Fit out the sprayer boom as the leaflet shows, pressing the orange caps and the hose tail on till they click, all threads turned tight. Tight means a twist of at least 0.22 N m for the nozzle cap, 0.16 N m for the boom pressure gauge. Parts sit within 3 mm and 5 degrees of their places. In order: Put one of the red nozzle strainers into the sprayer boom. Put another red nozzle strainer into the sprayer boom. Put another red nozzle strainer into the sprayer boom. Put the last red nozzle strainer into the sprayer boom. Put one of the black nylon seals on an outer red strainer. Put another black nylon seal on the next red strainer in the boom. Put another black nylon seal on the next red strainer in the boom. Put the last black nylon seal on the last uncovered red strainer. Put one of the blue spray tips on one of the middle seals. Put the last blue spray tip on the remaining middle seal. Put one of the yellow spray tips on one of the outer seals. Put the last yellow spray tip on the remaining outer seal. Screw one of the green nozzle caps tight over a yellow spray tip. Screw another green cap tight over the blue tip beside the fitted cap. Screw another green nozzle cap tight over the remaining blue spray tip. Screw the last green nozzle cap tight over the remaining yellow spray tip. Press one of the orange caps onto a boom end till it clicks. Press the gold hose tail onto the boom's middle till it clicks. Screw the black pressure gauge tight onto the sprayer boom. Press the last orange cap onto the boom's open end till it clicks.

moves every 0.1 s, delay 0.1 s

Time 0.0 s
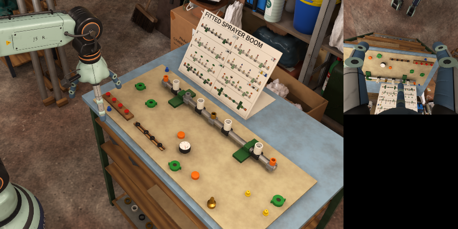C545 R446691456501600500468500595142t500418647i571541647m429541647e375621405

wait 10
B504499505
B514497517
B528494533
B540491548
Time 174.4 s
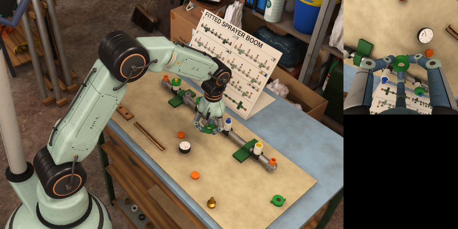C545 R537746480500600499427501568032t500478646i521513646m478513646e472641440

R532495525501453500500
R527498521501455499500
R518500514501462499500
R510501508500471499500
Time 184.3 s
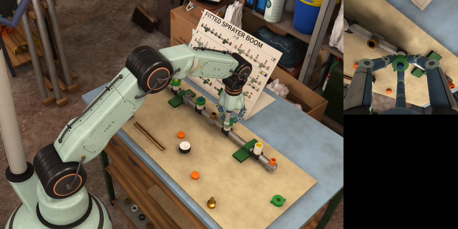C545 R554752493501600500561499420032t500475646i520511646m480512646e485658449

R499500500500553500500i484492492
R499500501500553500500
R499500501500553500500
R499500501500551500500
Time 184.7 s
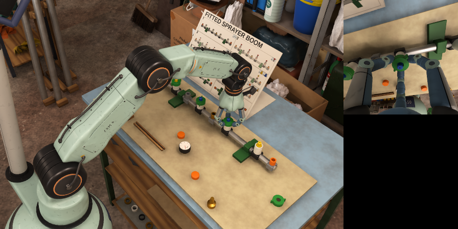C545 R554752493501600500495500400032t500475646i520512646m480512646e485658449

R499500501500542500500
R499500501500531500500
R499499501500517500500
hold
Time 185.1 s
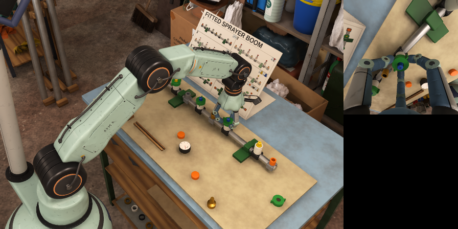C545 R553753493501600500435501424032t500475646i521512646m480512646e485658449

hold
Rt500508497i487494495m512493495
R500500501500498500500t500503499i495498498m504498498
R500500501500496500500t500499500i501500500m499501500
R500500500500495500500t500497500i503501500m497501500
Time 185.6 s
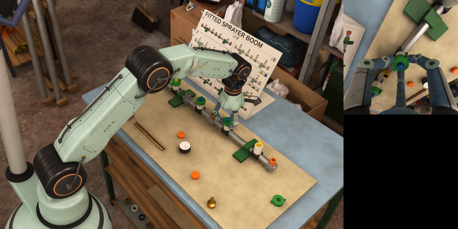C545 R553753493501600500434501425032t500475646i521512646m480512646e485658449

R500500500500491500500t500495500i504502500m496502500
R500500500500485500500t500489500i509505500m490505500
R500500500500469500500t500493500i510505500
R500500500500454500500i510504499m494503500
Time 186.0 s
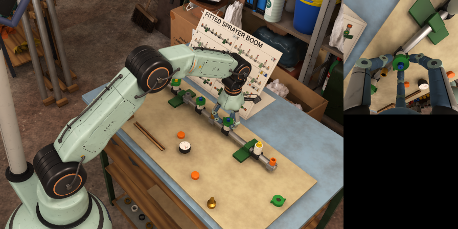C545 R553752493501600500445500416044t500469646i525515646m475514646e485658449

R501500499500447500500i504502499
R501500499500445500500i499500500
R501500500500446500500
R500500500500446500500i498499501
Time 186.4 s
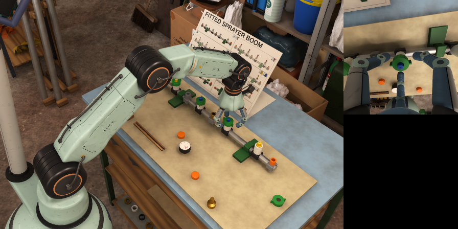C545 R554752493501600500517500401056t500465646i533519646m470517646e485658449

R500500500500446500500
R501500500500445500500
R501500501500445500500
R500500501500446501500
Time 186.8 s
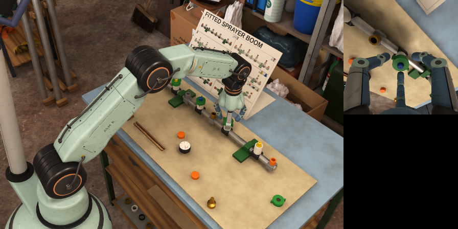C545 R554752493501600500584499445055t500465646i531518647m469517646e485658449

R500500500500446501500
R501500500500446500500
R500500501500446500500
R500500501500445500500
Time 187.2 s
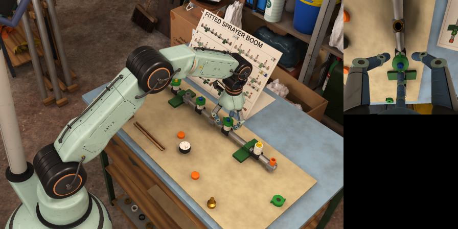C545 R554752493501600500597499523055t500465646i531518647m469517646e485659449

R500500500500445500500
R500500500500446500500
R499500501500446500500
R499500501500445500500
